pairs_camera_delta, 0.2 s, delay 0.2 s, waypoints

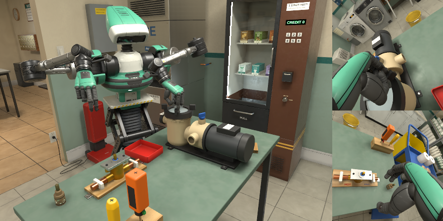R -290 -21 935, 2 94 33, 34 31 -89, 59, tips 15 10 124, 24 84 126, 6 84 125, -10 40 66, -22 39 60. L 40 -7 1098, 4 94 33, -85 -14 51, 0, tips 21 -44 80, 14 -67 128, 6 -44 74, -10 -40 66, -22 -38 60. Base. Camera 573, -4 -94 -33

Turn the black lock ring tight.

R: position x=-4 y=-1 z=+1 rotation rx=-0.1 ry=+0.3 rz=-0.1 grip=+1 thumb thumb_x=+0 thumb_y=+0 thumb_z=+0 index index_x=+0 index_y=+0 index_z=+0 middle middle_x=+0 middle_y=+0 middle_z=+0 ring ring_x=+0 ring_y=+0 ring_z=+0 little little_x=+1 little_y=+0 little_z=+0 | L: position x=-15 y=+1 z=+6 rotation rx=+0.5 ry=+0.8 rz=+0.6 thumb thumb_x=+1 thumb_y=+0 thumb_z=+0 index index_x=+5 index_y=+30 index_z=-8 middle middle_x=+0 middle_y=+0 middle_z=+0 ring ring_x=+0 ring_y=+0 ring_z=+0 little little_x=+0 little_y=+0 little_z=+1
